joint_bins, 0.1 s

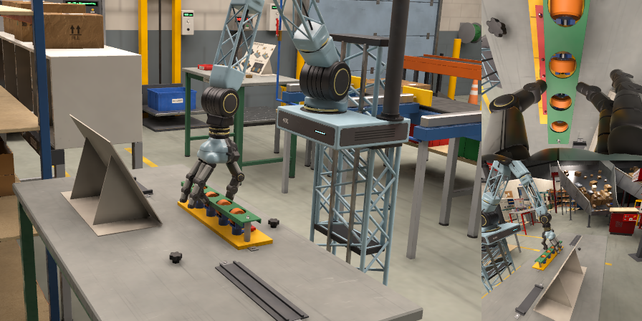R joints -19 33 0 126 2 19 16, 549 172 87, 2 2 -100, 100 2 2, 55, tips 0 -40 176, 30 97 176, 0 38 178, -30 94 177. Torso joints 607. Base. Camera 1297 1668 645, -47 -85 -26, -88 47 3

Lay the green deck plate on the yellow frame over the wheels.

128 128 128 128 128 128 128 98 128 126 128 128 128 128 128 130 128 128 128 128 128 128 128 128
